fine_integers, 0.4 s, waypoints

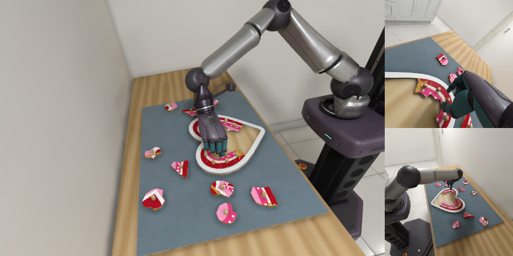R 555 72 72, 0 -1 -100, -13 99 -1, 14, tips 15 26 124, 15 67 126, 7 43 73, -10 41 66, -22 39 59. Base. Camera 673 514 561, -7 -76 -64, -98 18 -11
55495,7237,7155,2057,-31302,110,1373,1476,2648,12431,1484,6737,12571,653,4305,7318,-1011,4057,6554,-2153,3855,5898,0,0,0

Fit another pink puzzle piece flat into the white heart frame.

62132,6923,7116,-7764,-30448,35,1346,1473,2660,12431,1469,6695,12566,573,4376,7424,-1014,4075,6552,-2129,3862,5930,-38,-45,-3
